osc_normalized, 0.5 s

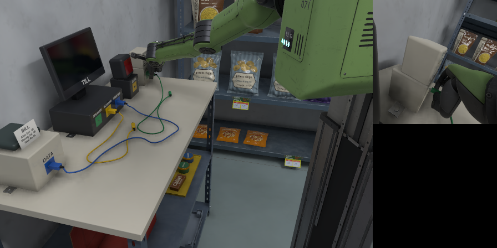R 302 -833 31, 14 -33 -94, -36 -90 26, 0, tips 14 38 105, 18 58 108, 7 45 63, -10 43 56. Base. Camera 430 509 539, -18 -85 -49, -98 21 0

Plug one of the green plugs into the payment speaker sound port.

[-0.028, 0.003, 0.002, -0.012, 0.003, 0.002, 1.00, 0.000, 0.000, 0.000, 0.000, 0.000, 0.000, 0.000, 0.000, 0.000, 0.000, 0.000, 0.000, 0.000, 0.000, 0.000]
